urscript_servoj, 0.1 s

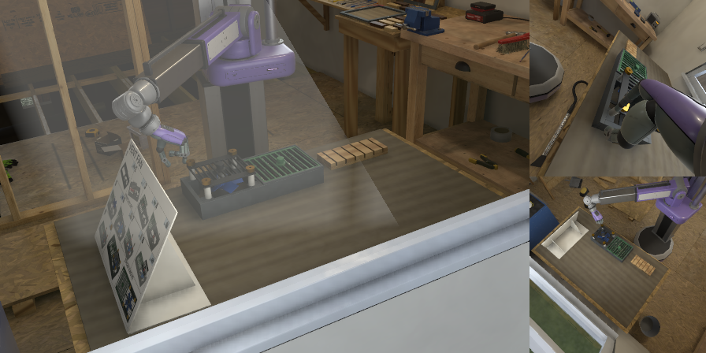R joints 36 87 273 30 -107 -122, 643 -336 123, 0 -1 -100, 0 100 -1, 17, tips 15 21 122, 15 70 123, 6 36 87, -9 31 78, -18 32 70. Torso joints 691. Base. Camera 2174 -435 870, -85 20 -48, 27 96 -7
servoj([0.6335, 1.5104, 0.273, 0.5312, -1.8761, -2.1356])
rq_move(208)
set_thumb([0.015, 0.021, 0.122])
set_index([0.015, 0.070, 0.123])
set_middle([0.006, 0.036, 0.087])
set_ring([-0.009, 0.031, 0.078])
set_little([-0.018, 0.032, 0.070])
set_torso([0.691])
set_base([0.000, 0.000, 0.0000])

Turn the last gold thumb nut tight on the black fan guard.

servoj([0.6249, 1.5096, 0.264, 0.5331, -1.8734, -2.1288])
rq_move(202)
set_index([0.015, 0.074, 0.123])
set_middle([0.006, 0.036, 0.086])
set_ring([-0.009, 0.031, 0.077])
set_little([-0.017, 0.032, 0.071])
set_base([0.000, 0.000, 0.0004])
